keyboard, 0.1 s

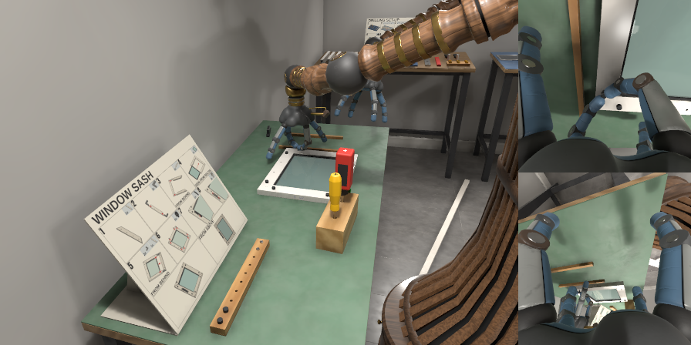R 401 574 1581, -19 94 -29, 21 -25 -95, 195, tips 0 -109 179, 110 0 179, 0 110 179, -110 0 179. L 114 626 1389, 1 100 -3, 51 -3 -86, 7, tips 0 13 162, 131 0 169, 0 -14 162, -132 0 168. Base. Camera 653, -3 46 89, 100 6 0

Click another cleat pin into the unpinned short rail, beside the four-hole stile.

L> f2 s1 x7 thumb 0 -2 -2 index -3 0 2 middle 0 3 -2 ring 4 0 3
